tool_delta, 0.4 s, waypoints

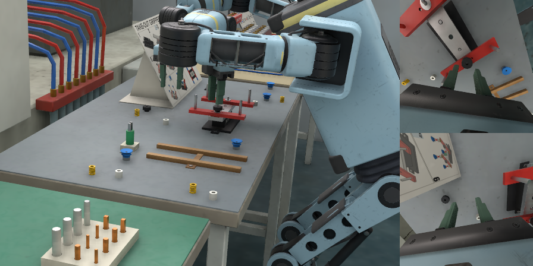R -63 483 1869, 0 100 0, 97 0 -26, 42. L 75 476 1706, 0 100 0, 47 0 -88, 36. Base. Camera 581, 2 32 95, 100 -6 0

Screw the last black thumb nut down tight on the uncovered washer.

R459469538500500500500 L403516496499500478500 B500500500
